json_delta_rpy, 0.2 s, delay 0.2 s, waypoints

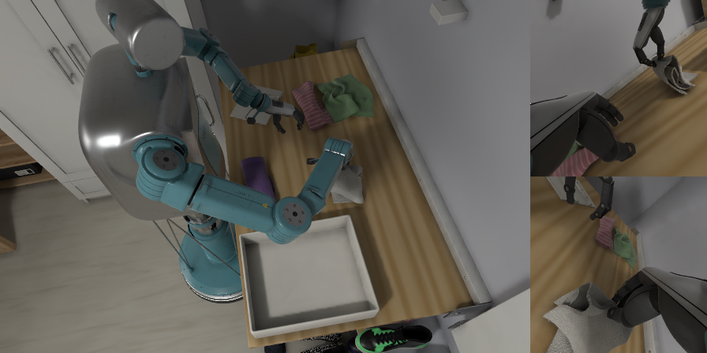R 536 -71 895, 13 -12 -98, 44 90 -5, 5, tips 15 37 124, 20 58 125, 4 56 124. L 403 134 892, 20 -15 -97, -97 8 -21, 44, tips 15 -17 124, 21 -76 125, 4 -77 125. Base. Camera 252 -715 1915, 2 55 -84, 98 -19 -11

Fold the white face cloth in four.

{"right": {"position": {"x": 0.4, "y": 3.0, "z": -0.7}, "rotation": {"roll": 0.0, "pitch": -0.1, "yaw": 0.0}, "grip": 0.00, "thumb": {"thumb_x": 2.0, "thumb_y": 19.6, "thumb_z": -7.6}, "index": {"index_x": -0.3, "index_y": -11.6, "index_z": -4.2}, "middle": {"middle_x": 0.3, "middle_y": -3.5, "middle_z": -1.6}}, "left": {"position": {"x": -0.9, "y": -0.2, "z": -0.3}, "rotation": {"roll": 0.4, "pitch": -0.3, "yaw": -0.1}, "thumb": {"thumb_x": 0.1, "thumb_y": 0.3, "thumb_z": 0.0}, "index": {"index_x": -0.1, "index_y": 0.1, "index_z": 0.0}, "middle": {"middle_x": 0.0, "middle_y": -0.4, "middle_z": -0.1}}, "base": {"forward": -0.5, "left": -0.1, "turn_left": 0.0}}
